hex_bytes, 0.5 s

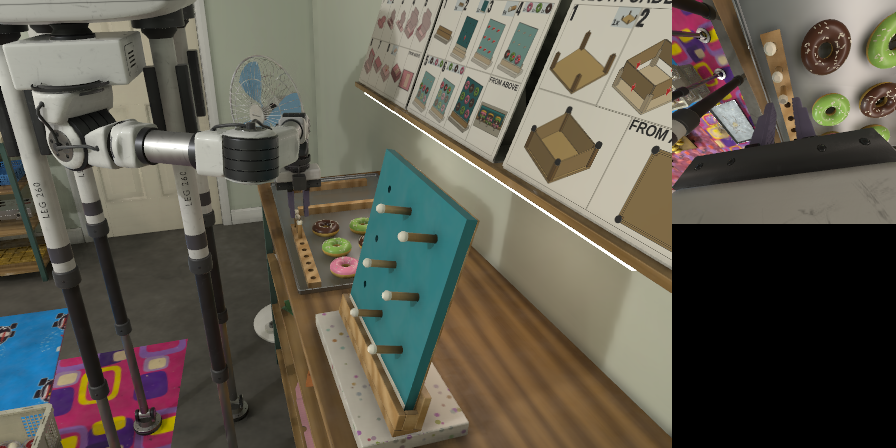R -106 533 1164, -1 100 0, 98 1 21, 24. Base. Camera 1430, -1 44 90, 100 2 0

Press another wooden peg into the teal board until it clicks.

8017F5A117EF7F87E3FFF800800800
